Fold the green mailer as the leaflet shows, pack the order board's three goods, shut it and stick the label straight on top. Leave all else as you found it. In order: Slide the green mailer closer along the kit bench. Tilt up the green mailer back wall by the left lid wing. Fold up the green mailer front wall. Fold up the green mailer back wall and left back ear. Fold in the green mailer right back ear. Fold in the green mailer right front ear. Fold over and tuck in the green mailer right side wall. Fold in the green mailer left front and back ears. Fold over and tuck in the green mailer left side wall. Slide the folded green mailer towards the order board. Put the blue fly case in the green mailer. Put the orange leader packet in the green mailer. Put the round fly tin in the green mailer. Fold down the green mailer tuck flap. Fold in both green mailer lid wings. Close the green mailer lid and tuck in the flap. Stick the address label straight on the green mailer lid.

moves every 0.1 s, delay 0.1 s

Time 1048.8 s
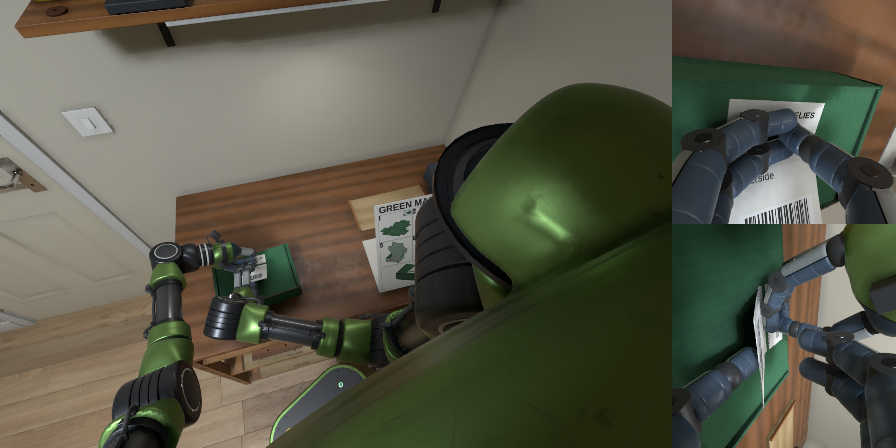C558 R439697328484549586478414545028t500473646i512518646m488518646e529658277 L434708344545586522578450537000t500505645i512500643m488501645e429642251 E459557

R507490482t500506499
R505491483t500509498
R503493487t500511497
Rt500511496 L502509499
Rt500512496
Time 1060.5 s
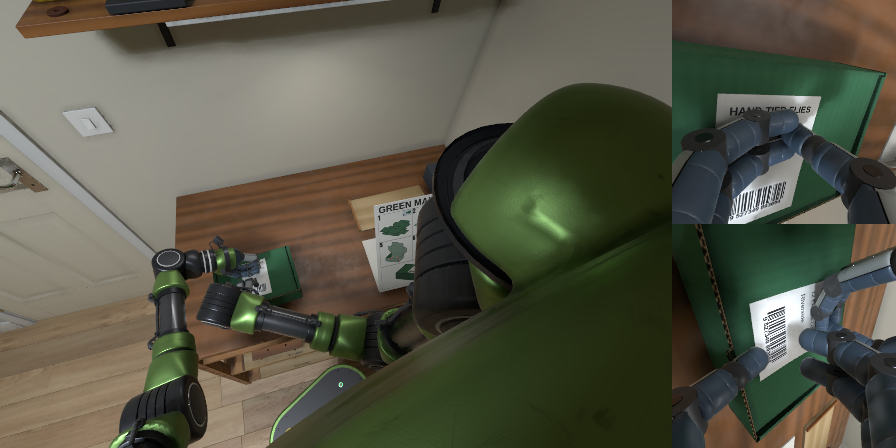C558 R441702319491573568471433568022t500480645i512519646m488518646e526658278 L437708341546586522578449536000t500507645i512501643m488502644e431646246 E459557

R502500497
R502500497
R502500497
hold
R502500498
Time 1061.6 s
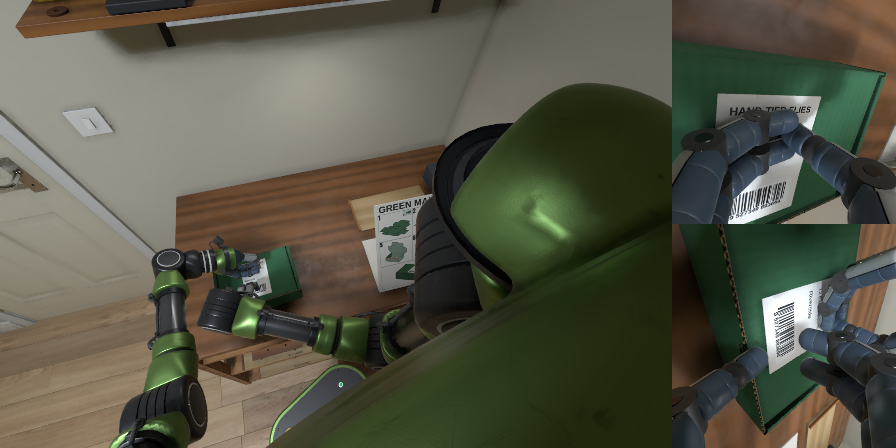C558 R442702316491573568471433569022t500480645i512519646m488518646e527658278 L437708341546586522578449536000t500507645i512501643m488502644e431646246 E459557

hold
R500501502
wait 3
R511494497502500501500
R521489493504500501500t500497500i500503500m500504500 L503511498
R532486492505500502500 L504502498
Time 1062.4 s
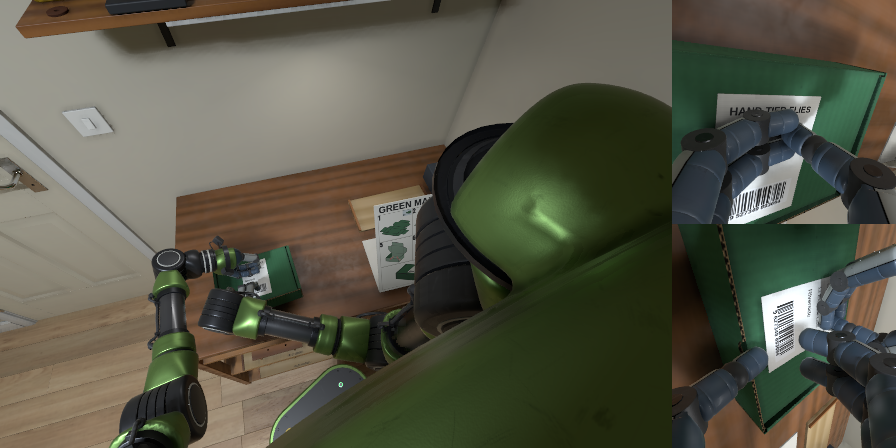C558 R444701316491572568471432568022t500480645i512519646m488518646e527658278 L437708340546586522578449536000t500507645i512501643m488502644e431646246 E459557

R538487495506500502500t500496500i500504500m500505500 L505493498
R543489499506500502500t500496500i500504500 L506489495t500492498m500500501
R548491502506500502500t500496500i500505500m500504500 L506488491t500493498i500498501m500501500
R554492504506500502500t500496500m500504500 L507491483t500494498i500501500
R559493508506500502500t500496500i500504500m500504500 L508497477t500494497
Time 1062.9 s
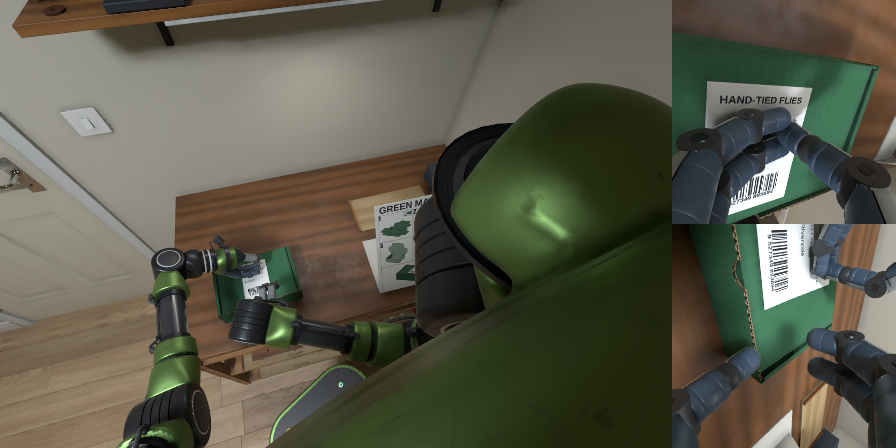C558 R460696314489567573473427563034t500474645i512525647m488525646e544657274 L439705338545587521579450536000t500504645i512496645m488498646e433647242 E459557

R563495513506500502500 L507508479t500494497i500503499m500504498
R563497516506501502500t500499500 L505515487t500493497
R547498513 L502514494t500493497i500504499m500505498
R527499507 L501508498t500498499i500500501m500501500
L501499498t500499499i500497501
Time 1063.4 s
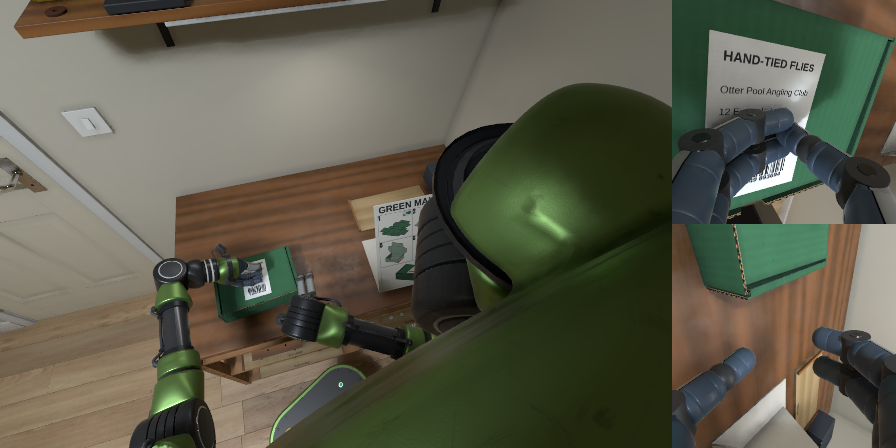C558 R482695320487561578476422558040t500471645i512528647m488528646e567651269 L440708333545587522579450536000t500504645i512498644m488499645e435650237 E459557

R502500500501500500500 L502492497t500499499i500496502m500498501
L503490493
L504490489t500498499i500498501
L507493481
L509499475
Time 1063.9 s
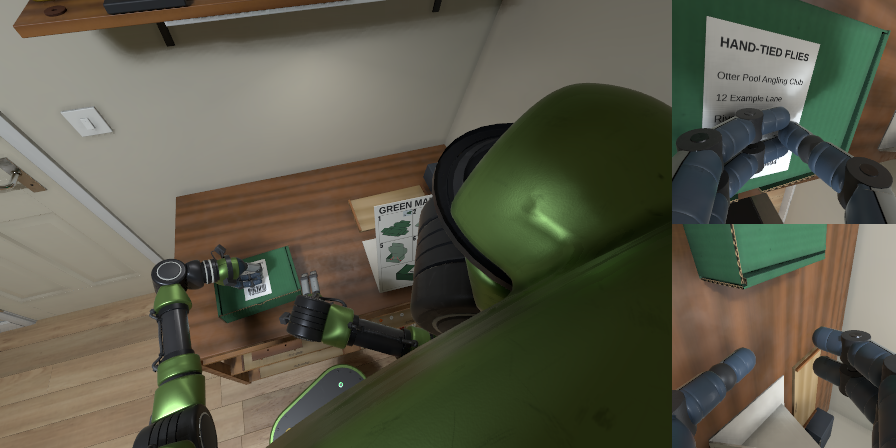C558 R483695320487561578476421557040t500471645i512528647m488528646e570650267 L441705330545587521579450536000t500505645i512495646m488497646e436651234 E459557

L507508478
L505516485
L502516493i500501500
Li500501500
Li500498501
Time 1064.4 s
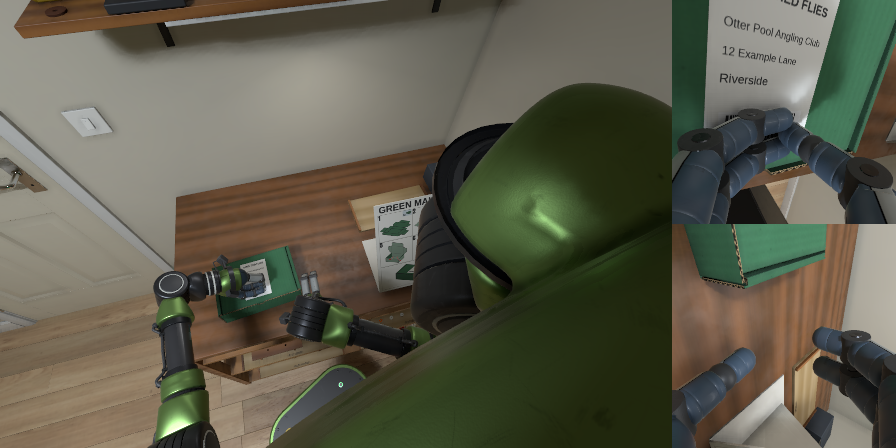C558 R483695321487561578476421557040t500471645i512528647m488528646e570650268 L443708325545586522579450536000t500505645i512498644m488499645e439654229 E459557

Lt500498499
Lm500497501
hold
Lm500496501
hold
Lt500498499
hold
Li500495503m500496502
R501500499
hold
Lt500499499m500495502
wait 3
L502494498
L501483498t500499499
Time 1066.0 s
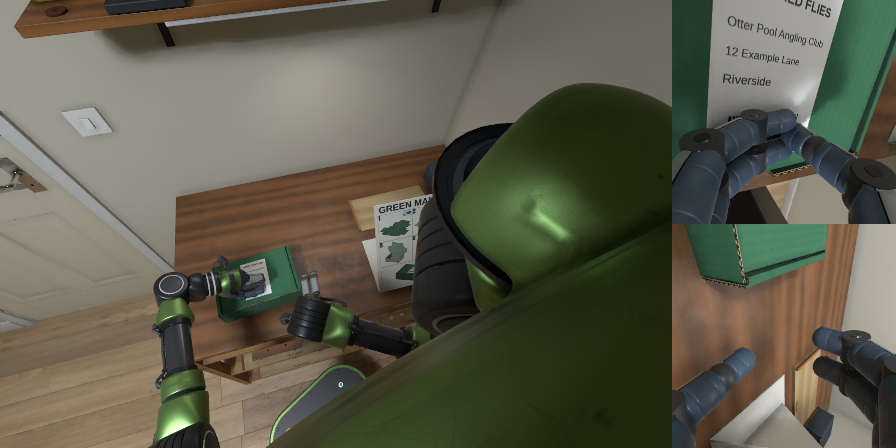C558 R483695320487561578476421557040t500471645i512528647m488528646e570650268 L443708325545586522579450536000t500507645i512499643m488500644e439654229 E459557

L494473496t500503500i500492502m500492502
L483467493t500506500i500494501m500491501
L465469486t500516501i500486501m500483501
L449474481t500508501i500494501m500492501
L439482478t500512501i500488501m500488501
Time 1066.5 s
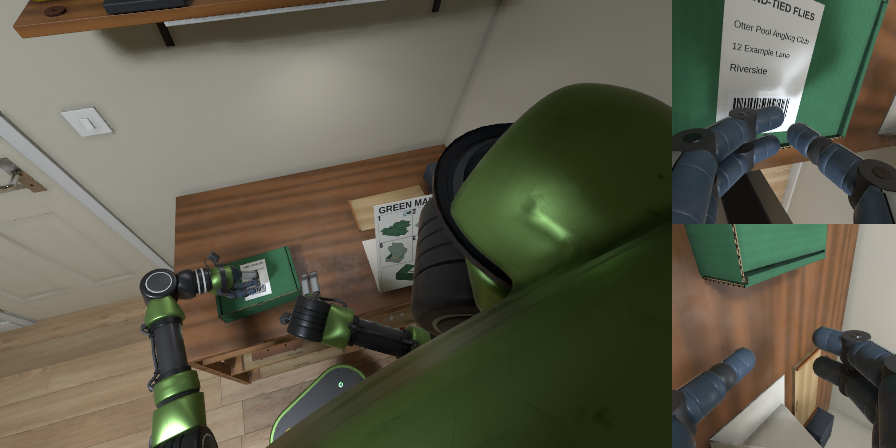C558 R483695320487561578476421557040t500471645i512528647m488528646e570650268 L439699322545587521579450536008t500513645i512489646m488488646e438654227 E459557

L436490478t500505500i500494500m500495500
L435496479t500510500i500488500m500490500
L435499479t500503500i500495500m500496500
L433499479t500506500i500493500m500494500
L435499480t500503500
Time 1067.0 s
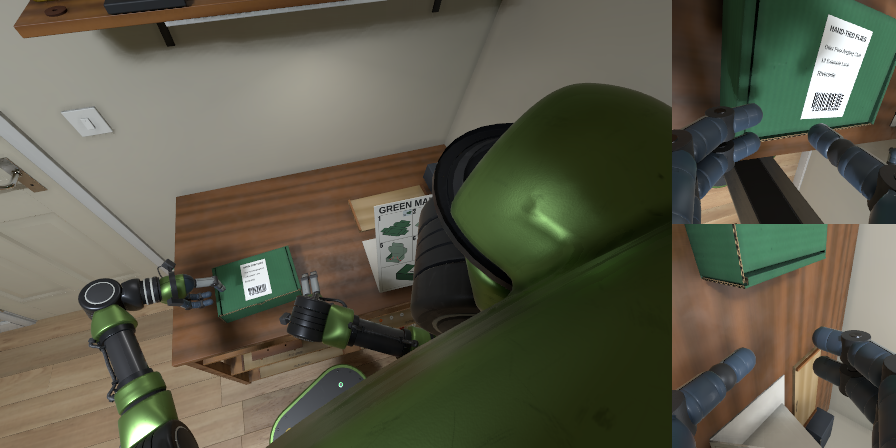C558 R483695320487561578476421557040t500471645i512528647m488528646e571650268 L414695314546586522578450536034t500527645i512475647m488475647e429652228 E459557

L452499485t500502500i500497500m500498500
hold
hold
hold
hold
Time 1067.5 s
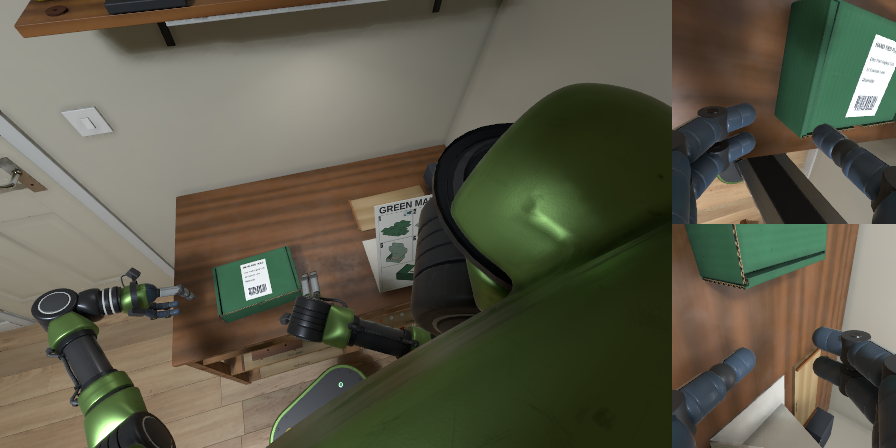C558 R484695320487561578476421557040t500471645i512528647m488528646e571650268 L397695309546586521578449536040t500529645i512472647m488472647e420648231 E459557

hold
hold
hold
hold
hold
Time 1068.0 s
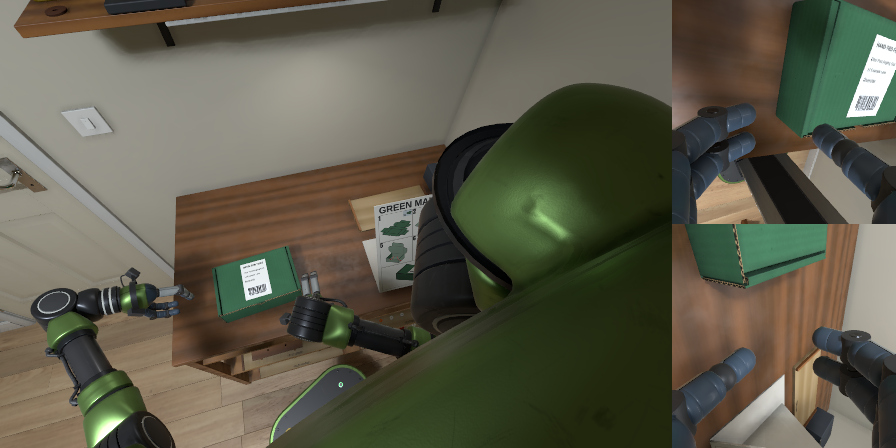C558 R484695320487561578476421557040t500471645i512528647m488528646e571650268 L396695309545587521579450536040t500529645i512472647m488472647e420648231 E459557

hold
hold
hold
hold
hold
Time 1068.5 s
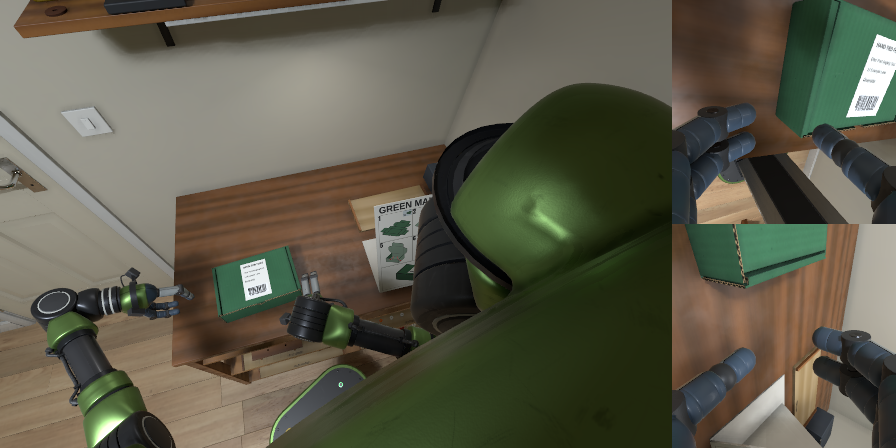C558 R484695320487561578476421557040t500471645i512528647m488528646e571650268 L396695309545587521579450536040t500529645i512472647m488472647e420648231 E459557

hold
hold
hold
hold
hold
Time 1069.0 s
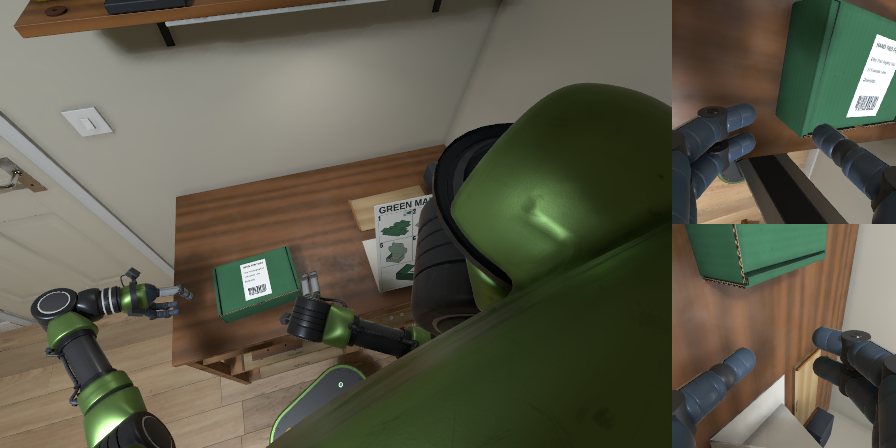C558 R484695320487561578476421557040t500471645i512528647m488528646e571650268 L396695309545587521579450536040t500529645i512472647m488472647e420648231 E459557

done
